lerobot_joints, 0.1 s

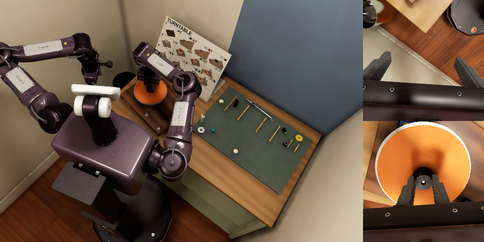R joints 100 -9 -110 62 -76 19 154, 515 81 117, 0 -1 -100, 14 -99 1, 28. L joints 134 68 -128 125 -84 14 73, 384 302 188, 0 0 -100, -94 -34 0, 110. Torso joints 755. Base. Camera -206 -314 1293, 45 13 -88, 38 -92 6
{"right_j1.pos": 100.4, "right_j2.pos": -9.0, "right_j3.pos": -110.1, "right_j4.pos": 62.3, "right_j5.pos": -75.6, "right_j6.pos": 18.6, "right_j7.pos": 153.7, "right_grip.pos": 25, "left_j1.pos": 134.3, "left_j2.pos": 68.0, "left_j3.pos": -128.4, "left_j4.pos": 125.1, "left_j5.pos": -83.9, "left_j6.pos": 14.2, "left_j7.pos": 72.5, "left_grip.pos": 100, "t1.pos": 754.6, "forward.pos": 0.0, "left.pos": 0.0, "turn_left.pos": 0.0}

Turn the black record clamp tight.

{"right_j1.pos": 100.4, "right_j2.pos": -9.1, "right_j3.pos": -110.2, "right_j4.pos": 61.9, "right_j5.pos": -75.5, "right_j6.pos": 18.8, "right_j7.pos": 153.3, "right_grip.pos": 39, "left_j1.pos": 134.3, "left_j2.pos": 68.1, "left_j3.pos": -128.4, "left_j4.pos": 125.0, "left_j5.pos": -83.9, "left_j6.pos": 14.2, "left_j7.pos": 72.4, "left_grip.pos": 100, "t1.pos": 754.6, "forward.pos": 0.0, "left.pos": -0.1, "turn_left.pos": 0.0}
